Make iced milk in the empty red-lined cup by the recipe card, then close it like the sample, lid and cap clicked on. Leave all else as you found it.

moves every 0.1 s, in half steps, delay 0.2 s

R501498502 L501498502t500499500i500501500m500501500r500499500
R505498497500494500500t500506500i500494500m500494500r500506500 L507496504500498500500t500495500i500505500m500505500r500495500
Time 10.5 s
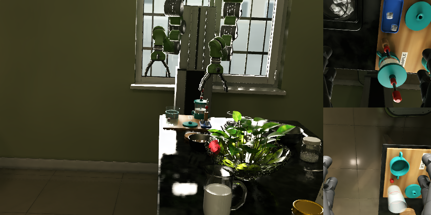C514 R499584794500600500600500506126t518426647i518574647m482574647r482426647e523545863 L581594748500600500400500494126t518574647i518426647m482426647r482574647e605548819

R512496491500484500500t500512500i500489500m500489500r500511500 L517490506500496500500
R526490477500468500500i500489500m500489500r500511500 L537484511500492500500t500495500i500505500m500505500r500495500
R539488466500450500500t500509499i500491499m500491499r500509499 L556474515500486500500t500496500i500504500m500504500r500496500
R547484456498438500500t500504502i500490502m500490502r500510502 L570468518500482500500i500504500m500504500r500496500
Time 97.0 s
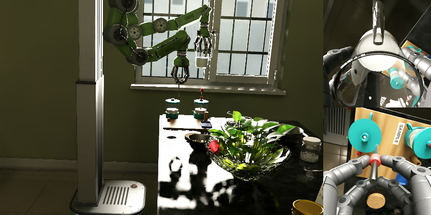C514 R529588762501600500598499518011t518485646i518511646m482505645r482495645e466549721 L571548833500600500550500413065t520542646i518461646m482460646r482543646e498508819

R484500500
hold
hold
hold
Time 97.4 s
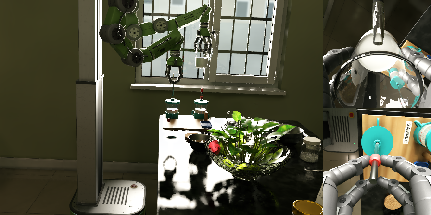C514 R523588763500600500600500507011t518485646i518511646m482505645r482495645e464550720 L571548833500600500550500413065t520542646i518461646m482460646r482543646e498509819

R499502498502500500500
R499504498
R500508498501500502500
R501512496
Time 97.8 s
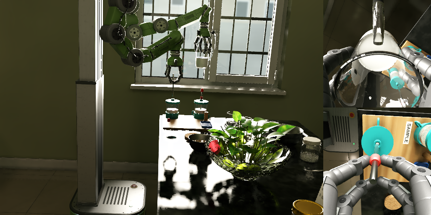C514 R524588763499600500600501507011t518485646i518511646m482505645r482495645e464550720 L571548833500600500550500413065t520542646i518461646m482460646r482543646e498509819

R501514496
R499516498502500500500
R497524497
R497532497
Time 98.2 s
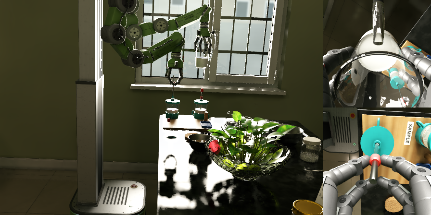C514 R524591763498600500600502507011t518485646i518511646m482505645r482495645e464551720 L571548833500600500550500413065t520542646i518461646m482460646r482543646e498509819

R499540498
R499546498
R497550497
R497548497
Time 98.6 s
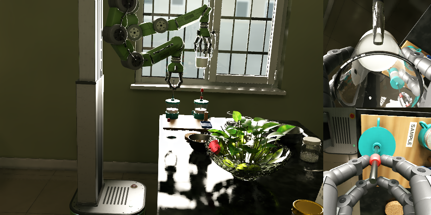C514 R524598763498600501600502507011t518485646i518511646m482505645r482495645e464554720 L571547833500600500550500413065t520542646i518461646m482460646r482543646e498509819

R497542497
R497532497
R497522497
R498510500
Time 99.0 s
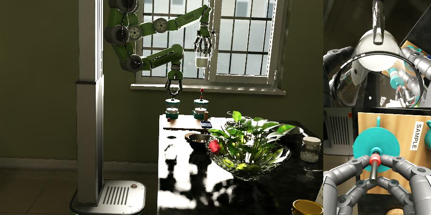C514 R524609763498600501600502507011t518485646i518511646m482505645r482495645e462558719 L571548833500600500550500413065t520542646i518461646m482460646r482543646e498509819

R498502500
hold
hold
Rt500509497i500486494m500488495r500512495
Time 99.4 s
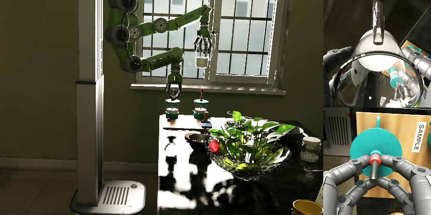C514 R524612763498600501600502507011t518485646i518511646m482505645r482495645e462558718 L571548833500600500550500413065t520542646i518461646m482460646r482543646e498509819

Rt500503499i500495498m500496498r500504498
Rt500499500i500501500m500501500r500499500
Rr500499500
Rt500498500i500502500m500502500r500498500
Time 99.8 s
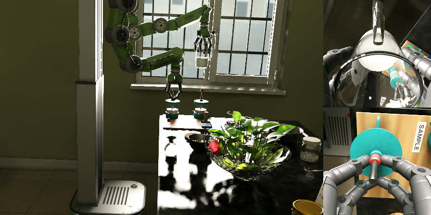C514 R524612763498600501600502507011t518484646i518511646m482506645r482494645e462558718 L571548833500600500550500413065t520542646i518461646m482460646r482543646e498509819

Rt500498500i500502500m500502500r500498500
Rt500494500i500507500m500507500r500493500
Rt500493500i500510500m500514501r500486501
Rt500495500m500513501r500487501
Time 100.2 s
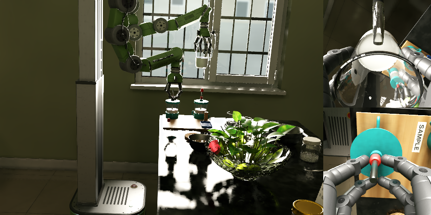C514 R524612763498600501600502507017t518481646i518514646m482508645r482492645e462558718 L571548833500600500550500413065t520542646i518461646m482460646r482543646e498509819

Rt500499500m500510501r500490501
hold
R497498493
R497498487
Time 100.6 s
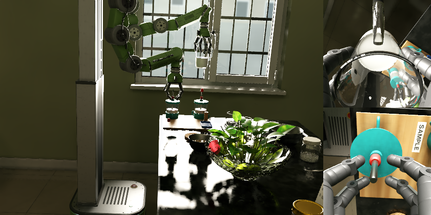C514 R524612763498600501600502507031t518475646i518523646m482521646r482479646e462558718 L571548833500600500550500413065t520542646i518461646m482460646r482543646e498509819

R497496479r500499500
R497494470
R493496461
R488498456499500498500
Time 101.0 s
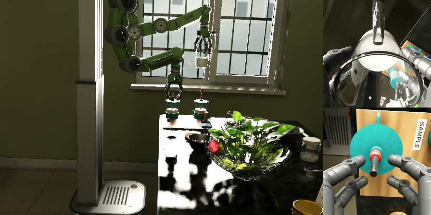C514 R524612760498600501600502507031t518476646i518523646m482523646r482477646e461558717 L571548833500600500550500413065t520542646i518461646m482460646r482543646e498509819

R481502450
R479504448499500498500
R479506450
R479506456499502498500
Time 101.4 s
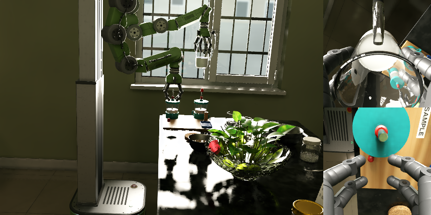C514 R522611751499600501600501507031t518476646i518523646m482523646r482477646e456559713 L571548833500600500550500413065t520542646i518461646m482460646r482543646e498509819

R484504470
R490502481
R494500490
hold
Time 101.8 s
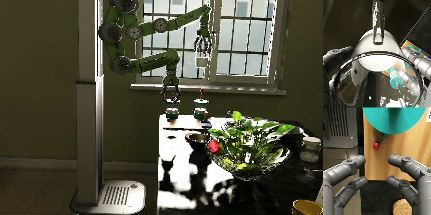C514 R518613742500600501600500506031t518476646i518523646m482523646r482477646e449559709 L571547833500600500550500413065t520542646i518461646m482460646r482543646e498509819

hold
R499508498498496500500
R500518498498492500500
R500534498500490500500
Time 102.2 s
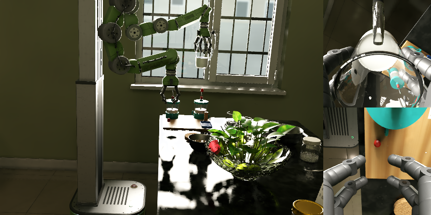C514 R518613741500600500600500507031t518476646i518523646m482523646r482477646e448559709 L571548833500600500550500413065t520542646i518461646m482460646r482543646e498509819

R503548497500490500500
R501560496
R499564498
R496564499
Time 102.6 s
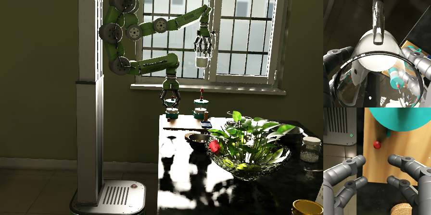C514 R519620741500600499599500513031t518476646i518523646m482523646r482477646e448560709 L571547833500600500550500413065t520542646i518461646m482460646r482543646e498509819

R496558499
R496548499
R497536497
R499522498
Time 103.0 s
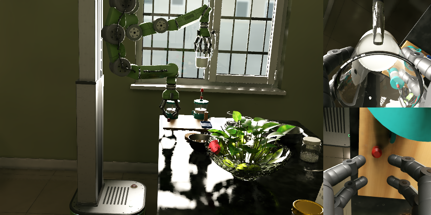C514 R519636741499600499599501513031t518476646i518523646m482523646r482477646e449562710 L571547833500600500550500413065t520542646i518461646m482460646r482543646e498509819

R498510500
hold
hold
hold
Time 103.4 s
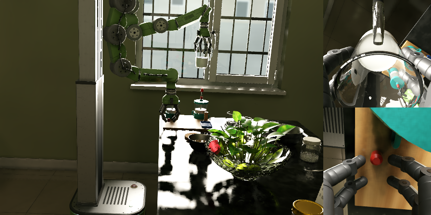C514 R519640741500600499599500513031t518476646i518523646m482523646r482477646e450562710 L571548833500600500550500413065t520542646i518461646m482460646r482543646e498509819

Rt500505500i500495500m500495500r500505500
Rt500511500i500489500m500489500r500511500
R499500498t500502500i500498500m500498500r500502500
Rt500506498i500491497m500491497r500509497
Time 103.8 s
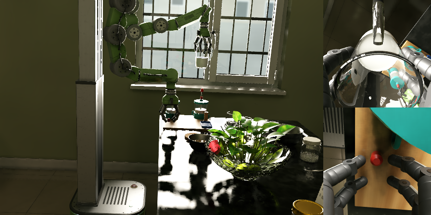C514 R519640741500600499599500513030t518477646i518523646m482522646r482477646e450562710 L571547833500600500550500413065t520542646i518461646m482460646r482543646e498509819

Rt500503500i500497500m500497500r500503500
Lt498469493i501547484m501547483r501451484
Rt500497501i500503501m500498501r500502501 Li501547484m501547483r501451484
Rt500502499i500495498m500497499r500503499 Li501547484m501547483r501451484
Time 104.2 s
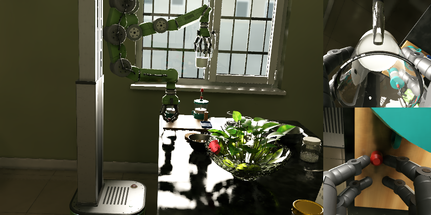C514 R519640741500600499599500513015t518484646i518516646m482513646r482486646e450562710 L571548833500600500550500413065t520542646i518461646m482460646r482543646e498509819

Rt500508496i500487494m500489495r500511495 Lt499468492i501547483m501547482r501451483
Rt500516494i500478491m500481491r500519491 Li501547483m501547483r501451483
R498492500t500516494r500517492
R496482499
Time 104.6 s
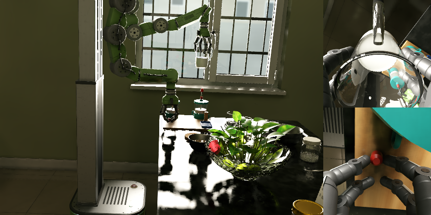C514 R519640741500600499599500513013t518485646i518514645m482507644r482492644e450562710 L571548833500600500550500413065t520542646i518461646m482460646r482543646e498509819

R496466499t500514494
R499446498i500479491
R498430500
R498420500
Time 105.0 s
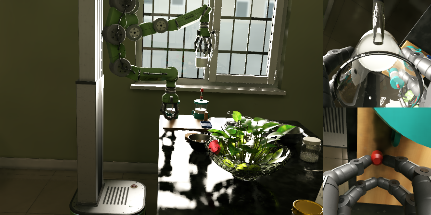C514 R519636741500600499599500513012t518486646i518514646m482505643r482494643e449562710 L571548833500600500550500413065t520542646i518461646m482460646r482543646e498509819

R499420504
R502424511
R506432520
R509438531 Li501547483m501547482r501451483
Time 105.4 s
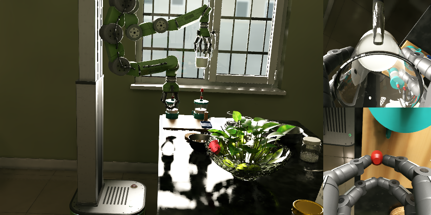C514 R519620741501600500599499513012t518486646i518514646m482505643r482494643e448560709 L571547833500600500550500413065t520542646i518461646m482460646r482543646e498509819

R511444540 Li501547483m501547482r501451483
R512446544 Li501547483m501547482r501451483
R512448544 Li501547483m501547482r501451483
R511452540 Li501547483m501547482r501451483
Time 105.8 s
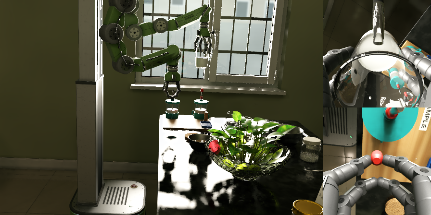C514 R521606748500600499599500513012t518486646i518514646m482505643r482494643e454558712 L571547833500600500550500413065t520542646i518461646m482460646r482543646e498509819

R509462533 Li501547483m501547482r501451483
R505474522 Li501547483m501547482r501451483
R502484511 Li501547483m501547482r501451483
Li501547483m501547482r501451483
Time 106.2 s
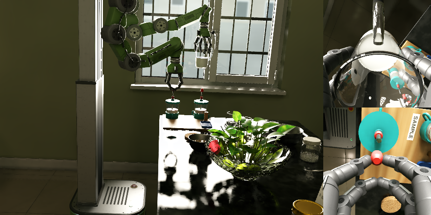C514 R524596758500600499599500513012t518486646i518514646m482505643r482494643e462554718 L571548833500600500550500413065t520542646i518461646m482460646r482543646e498509819

R497498497 Li501547483m501547482r501451483
Li501547483m501547482r501451483
Li501547483m501547482r501451483
Li501547483m501547482r501451483
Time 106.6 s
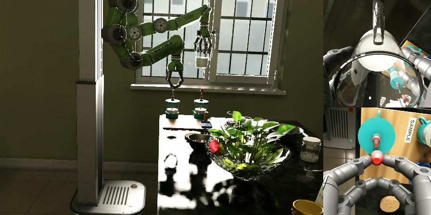C514 R525594759500600499599500513012t518486646i518514646m482505643r482494643e463554718 L571548833500600500550500413065t520542646i518461646m482460646r482543646e498509819

Li501547483m501547482r501451483
R498500501 Li501547483m501547482r501451483
R496500507 Li501547483m501547482r501451483
R493502513 Li501547483m501547482r501451483
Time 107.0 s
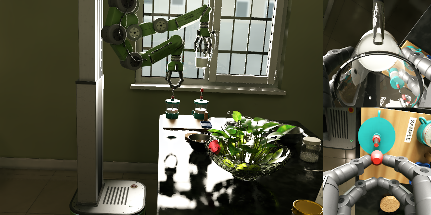C514 R525594758500600499599500513012t518486646i518514646m482505643r482494643e462554718 L571548833500600500550500413065t520542646i518461646m482460646r482543646e498509819

R492502515 Li501547483m501547482r501451483
R496504509 Li501547483m501547482r501451483
R497508503 Li501547483m501547482r501451483
R496512499 Li501547483m501547482r501451483
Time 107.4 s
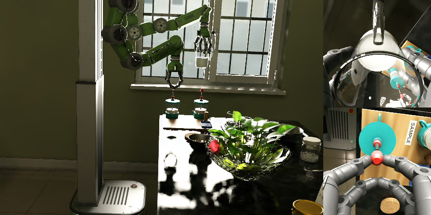C514 R524595761500600499599500513012t518486646i518514646m482505643r482494643e463555719 L571548833500600500550500413065t520542646i518461646m482460646r482543646e498509819

R498512500 Li501547483m501547482r501451483
R499510498 Li501547483m501547482r501451483
R497506497 Li501547483m501547482r501451483
Li501547483m501547482r501451483
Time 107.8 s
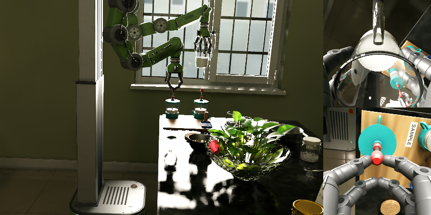C514 R524598762500600499599500513012t518486646i518514646m482505643r482494643e463555719 L571548833500600500550500413065t520542646i518461646m482460646r482543646e498509819

Li501547483m501547482r501451483
Li501547483m501547482r501451483
Li501547483m501547482r501451483
Rt500510496i500484494m500491496r500509496 Li501547483m501547482r501451483
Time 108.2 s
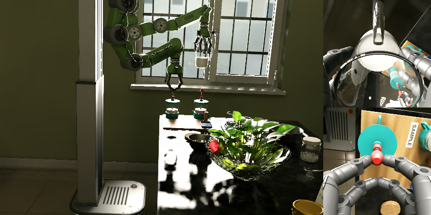C514 R524599762500600499599500513012t518486646i518514646m482505643r482494643e463556719 L571548833500600500550500413065t520542646i518461646m482460646r482543646e498509819

Rt500504499i500495498m500497499r500503499 Li501547483m501547482r501451483
Rt500499500i500501500m500501500r500499500 Li501547483m501547482r501451483
Rt500499500i500501500m500501500r500499500 Li501547483m501547482r501451483
Rt500498500i500501500m500502500r500498500 Li501547483m501547482r501451483
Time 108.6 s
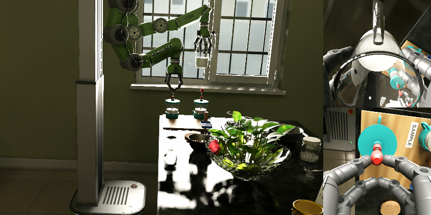C514 R524599762500600499599500513013t518485647i518515646m482506643r482494643e463556719 L571548833500600500550500413065t520542646i518461646m482460646r482543646e498509819

Rt500498500i500502500m500502500r500498500 Li501547483m501547482r501451483
Rt500497500i500503500m500503500r500497500 Li501547483m501547482r501451483
Li501547483m501547482r501451483
Ri500501500m500507502r500494502 Li501547483m501547482r501451483
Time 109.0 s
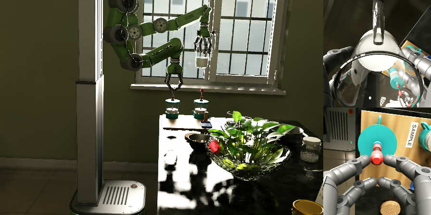C514 R524599762500600499599500513017t518483647i518517646m482508643r482492643e463556719 L571548833500600500550500413065t520542646i518461646m482460646r482543646e498509819

Rm500508502r500493502 Li501547483m501547482r501451483
Rm500508502r500493502 Li501547483m501547482r501451483
R498490500i500501500m500505502r500495502 Li501547483m501547482r501451483
R498482501m500503501 Li501547483m501547482r501451483
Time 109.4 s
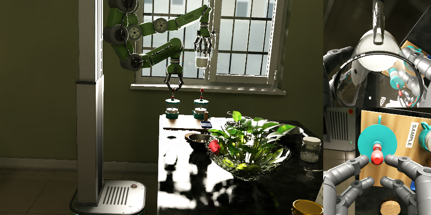C514 R524599762500600499599500513022t518481647i518519646m482514645r482487645e463556719 L571548833500600500550500413065t520542646i518461646m482460646r482543646e498509819

R496478501r500498501 Li501547483m501547482r501451483
R496480499 Li501547483m501547482r501451483
R498488500r500499500 Li501547483m501547482r501451483
Li501547483m501547482r501451483
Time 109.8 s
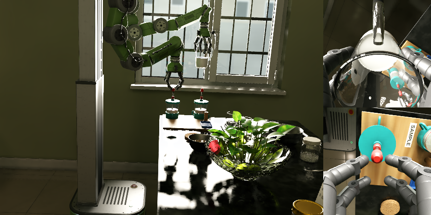C514 R524595762500600499599500513023t518481647i518520646m482519646r482482647e463554720 L571548833500600500550500413065t520542646i518461646m482460646r482543646e498509819

Li501547483m501547482r501451483
Li501547483m501547482r501451483
Rt500503500i500498500m500498500r500503500 Li501547483m501547482r501451483
R497498497t500505500i500495500m500496500r500505500 Li501547483m501547482r501451483
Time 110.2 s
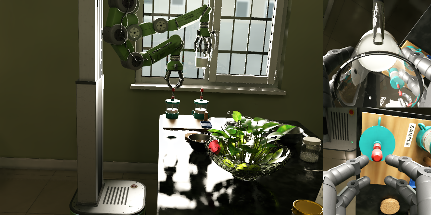C514 R524594763500600499599500513023t518481647i518520646m482519646r482481647e464554720 L571548833500600500550500413065t520542646i518461646m482460646r482543646e498509819

Rt500505500r500505500 Li501547483m501547482r501451483
Rt500505500i500495500m500496500r500505500 Li501547483m501547482r501451483
Rt500505500i500495500m500496500r500505500 Li501547483m501547482r501451483
Rt500505500i500495500m500496500r500505500 Li501547483m501547482r501451483
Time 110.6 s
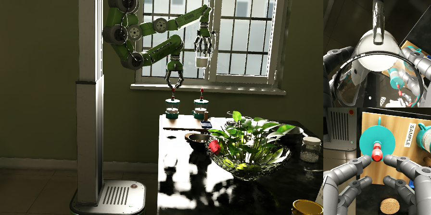C514 R524594763500600499599500513015t518485647i518516646m482516646r482484647e464554720 L571548833500600500550500413065t520542646i518461646m482460646r482543646e498509819

Rt500505500i500495500m500496500r500505500 Li501547483m501547482r501451483
Rt500505500i500495500m500496500r500505500 Li501547483m501547482r501451483
Rt500505500i500495500m500496500r500506500 Li501547483m501547482r501451483
Ri500495500m500496500 Li501547483m501547482r501451483
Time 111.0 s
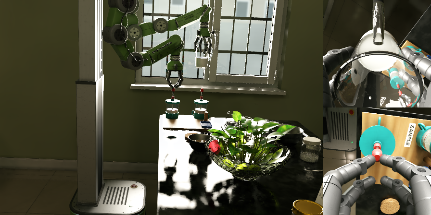C514 R524594763500600499599500513003t518492647i518510647m482511646r482490647e464554720 L571548833500600500550500413065t520542646i518461646m482460646r482543646e498509819

Rm500496500 Li501547483m501547482r501451483
R497504497m500495500 Li501547483m501547482r501451483
R497510495t500505498i500493497m500495498r500507497 Li501547483m501547482r501451483
R497512497r500507497 Li501547483m501547482r501451483
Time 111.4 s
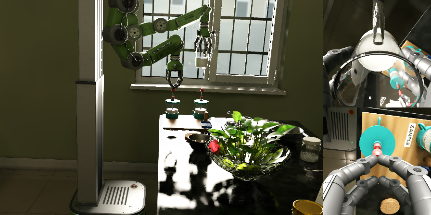C514 R524594763500600499599500513000t518494647i518508647m482508647r482494647e464554720 L571548833500600500550500413065t520542646i518461646m482460646r482543646e498509819

R497518497t500508497i500489495m500492496r500511495 Li501547483m501547482r501451483
R497524495t500508497 Li501547483m501547482r501451483
R495526495 Li501547483m501547482r501451483
R495528495498500501500 Li501547483m501547482r501451483
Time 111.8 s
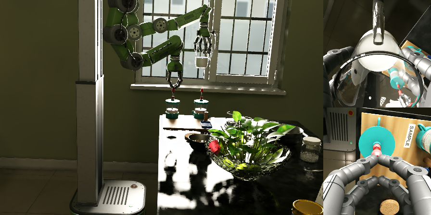C514 R524595763501600500599499513000t518495647i518508647m482507647r482495647e463555720 L571547833500600500550500413065t520542646i518461646m482460646r482543646e498509819

Li501547483m501547482r501451483
R496528493 Li501547483m501547482r501451483
Li501547483m501547482r501451483
R494518492 Li501547483m501547482r501451483
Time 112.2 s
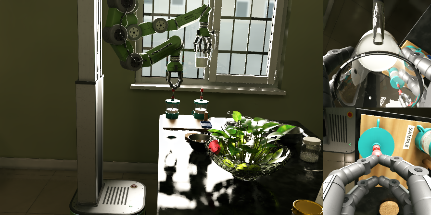C514 R524596763501600502599499514000t518496646i518509647m482507647r482496647e463555720 L570547833500600500550500413065t520542646i518461646m482460646r482543646e499509819

R494508492 Li501547483m501547482r501451483
R495496495 Li501547483m501547482r501451483
R495484497 Li501547483m501547482r501451483
R497484497 Li501547483m501547482r501451483
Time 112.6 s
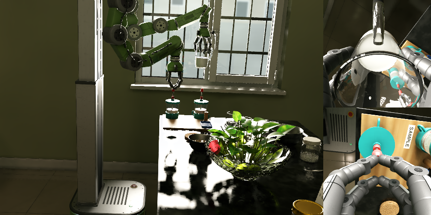C514 R524595762500600501599500514000t518496647i518508647m482507647r482496647e463555719 L571548833500600500550500413065t520542646i518461646m482460646r482543646e499509819

Rt500506497i500490496r500509496 Li501547483m501547483r501451483
Ri500489496m500491496r500510496 Li501547483m501547483r501451483
Rt500507496i500488495m500490495r500511495 Li501547483m501547482r501451483
Rt500508496i500486494m500488495r500512494 Li501547483m501547482r501451483
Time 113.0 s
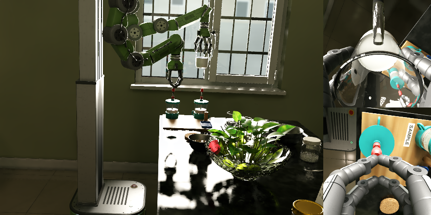C514 R524593762500600500599500514000t518496647i518507647m482507647r482496647e464554720 L571547833500600500550500413065t520542646i518461646m482460646r482543646e498508819

Rt500509495i500485493m500487494r500514493 Li501547483m501547482r501451483
Rt500511494i500483491m500485492r500516491 Li501547483m501547483r501451483
Rt500504498i500493497m500495498r500506497 Li501547483m501547483r501451483
R496496499t500502499i500495498m500497499r500504498 Li501547483m501547482r501451483
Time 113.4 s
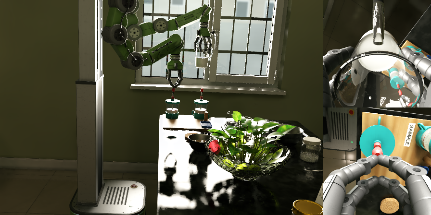C514 R524593762500600499599500514000t518496647i518507647m482507646r482496647e464554720 L571547833500600500550500413065t520542646i518461646m482460646r482543646e498508819

R496488499t500493500i500505500m500505500r500494500 Li501547483m501547482r501451483
R497480497500496500500t500478501i500521501m500520501r500477501 Li501547483m501547482r501451483
R499470496500488500500t500471500i500531500m500530500r500467500e504472501 Li501547483m501547483r501451483
R503460497500480500500t500473500i500528500m500527500r500470500e504460501 Li501547483m501547483r501451483
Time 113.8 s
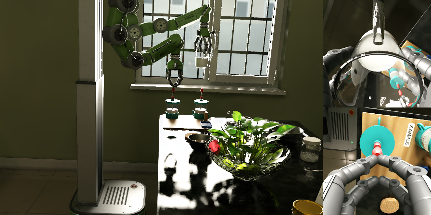C514 R524592762500600499599500514000t518492647i518508647m482510646r482494647e464553720 L571547833500600500550500413065t520542646i518461646m482460646r482543646e498508819

R505460495500468500500t500484499i500517499r500482499e506458501 Li501547483m501547482r501451483
R508466494500456500500i500507499e506458501 Li501547483m501547482r501451483
R510470494500450500500m500502500e506460501 Li501547483m501547482r501451483
R510470494500450500500e510464502 Li501547483m501547483r501451483
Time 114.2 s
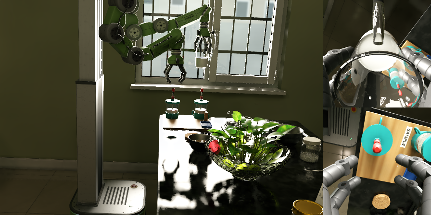C514 R525584762500600500594500533060t518462647i518538647m482538647r482462647e465544720 L571547833500600500550500413065t520542646i518461646m482460646r482543646e498509819

R510470494500450500500t500501500i500499500m500499500r500501500 Li501547483m501547483r501451483
R510470494500448500500i500499500 Li501547483m501547482r501451483
R510472494500452500500 Li501547483m501547482r501451483
R510476494500456500500 Li501547483m501547482r501451483
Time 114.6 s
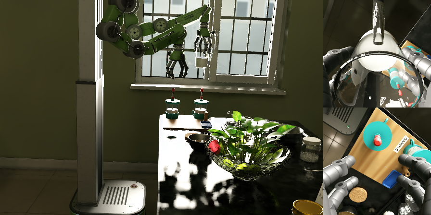C514 R528578761500600500575500566062t518461647i518539647m482539647r482461647e466537721 L571548833500600500550500413065t520542646i518461646m482460646r482543646e498509819

R505482495500466500500 Li501547483m501547483r501451483
R501486496500480500500 Li501547483m501547483r501451483
R499492498500490500500 Li501547483m501547482r501451483
Li501547483m501547482r501451483
